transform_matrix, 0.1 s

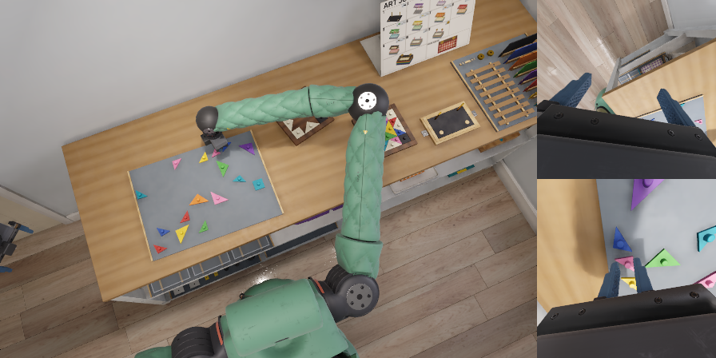R 732 -39 857, 0 0 -100, -99 -17 0, 24. L 559 632 1044, 0 0 -100, 74 -67 0, 110. Camera 102 7 2222, 30 -12 -95, -38 -92 -1
right matrix: 0.170 -0.985 0.004 0.732 -0.985 -0.170 -0.004 -0.039 0.004 -0.003 -1.000 0.857; gripper: 0.024
left matrix: 0.671 0.742 0.000 0.559 0.742 -0.671 0.001 0.632 0.001 -0.001 -1.000 1.044; gripper: 0.110

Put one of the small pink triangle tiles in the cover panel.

right matrix: 0.170 -0.986 0.004 0.730 -0.986 -0.170 0.000 -0.025 0.001 -0.004 -1.000 0.851
left matrix: 0.671 0.741 0.000 0.559 0.741 -0.671 0.000 0.632 0.000 0.000 -1.000 1.044
